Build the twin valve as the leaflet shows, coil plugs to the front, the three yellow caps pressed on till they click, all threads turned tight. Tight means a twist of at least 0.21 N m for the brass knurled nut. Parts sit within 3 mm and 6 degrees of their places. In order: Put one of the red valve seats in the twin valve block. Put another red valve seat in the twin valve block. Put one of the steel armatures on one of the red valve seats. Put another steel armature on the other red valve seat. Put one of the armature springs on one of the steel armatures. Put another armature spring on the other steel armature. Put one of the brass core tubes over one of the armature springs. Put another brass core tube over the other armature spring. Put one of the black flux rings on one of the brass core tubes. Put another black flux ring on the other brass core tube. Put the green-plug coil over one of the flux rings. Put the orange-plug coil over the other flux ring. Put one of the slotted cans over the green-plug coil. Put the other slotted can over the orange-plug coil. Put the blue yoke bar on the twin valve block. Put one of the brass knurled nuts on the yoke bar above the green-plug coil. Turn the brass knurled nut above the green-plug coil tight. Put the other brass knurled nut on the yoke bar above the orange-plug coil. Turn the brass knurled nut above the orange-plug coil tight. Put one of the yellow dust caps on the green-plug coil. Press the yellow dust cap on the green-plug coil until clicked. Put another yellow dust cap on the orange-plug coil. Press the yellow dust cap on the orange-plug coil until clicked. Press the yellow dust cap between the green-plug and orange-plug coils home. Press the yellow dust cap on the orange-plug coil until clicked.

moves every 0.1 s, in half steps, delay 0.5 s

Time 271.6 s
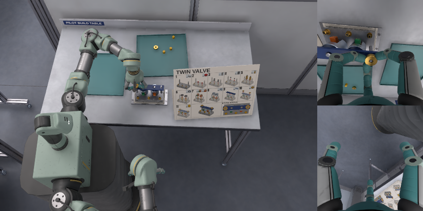C563 R481814316500600500493500600142t500418647i571541647m429541647e481770247 L463836448501600499416500446021t500521632i512487631m492485630e408791490

Li506502501m488503503
Li503502501m494504502
Lm499502501
hold
L499496498500496500500
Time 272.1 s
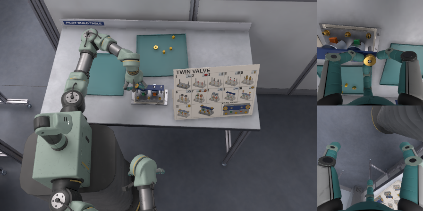C563 R481814316500600500493500600142t500418647i571541647m429541647e482770247 L462836447501600499415500447031t500525632i518485632m486483630e407791490

L499496498500478500500
L499498498500456500500
L499498498500426500500
L497498499500402500500
L497498497500386500500
L497498497500380500500
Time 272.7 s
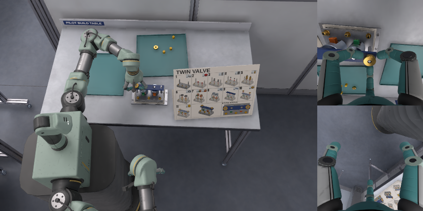C563 R481814316500600500493500600142t500418647i571541647m429541647e482770247 L462836447501600499416500446035t500525632i522487633m478487632e408791490

L499498498500390500500
L499498498500410500500
L499498498500440500500m499500500
hold
hold
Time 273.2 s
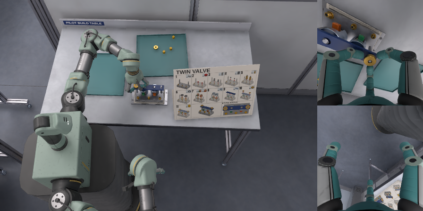C563 R481814316500600500493500600142t500418647i571541647m429541647e482770247 L463836447501600499453500412034t500525632i522488632m478487632e408791490

hold
hold
hold
Lt500496500i496502500m503502500
Lt500495500m504502500
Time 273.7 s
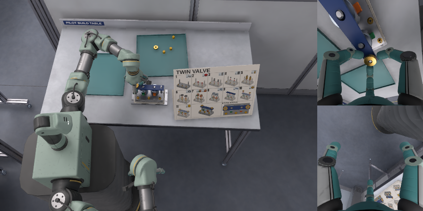C563 R481814316500600500493500600142t500418647i571541647m429541647e482770247 L463836447501600500499500400034t500525632i522488633m478487632e408792490

Li496502500m504502500
Lt500497500i496502500m499500500
Lt500502500i498501500
Lt500496497i492504495m509505495
Lt500491494i487508490m516509490
Lt500494497i491505494m512506494
